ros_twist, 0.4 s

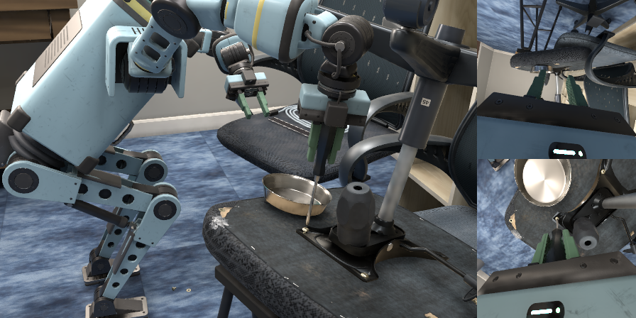R 370 -717 818, -9 8 -99, 95 -29 -11, 26. L 419 -227 707, 4 -87 -50, 100 5 0, 40. Camera -22 -1484 1227, 27 86 -44, 96 -29 1

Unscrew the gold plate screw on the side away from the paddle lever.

right_twist: {linear: {x: -0.004, y: 0.001, z: -0.019}, angular: {x: 0.00, y: 0.00, z: 0.00}}
right_gripper: {position: 0.000}
left_twist: {linear: {x: 0.000, y: 0.000, z: 0.000}, angular: {x: 0.00, y: 0.00, z: 0.00}}
left_gripper: {position: 0.040}
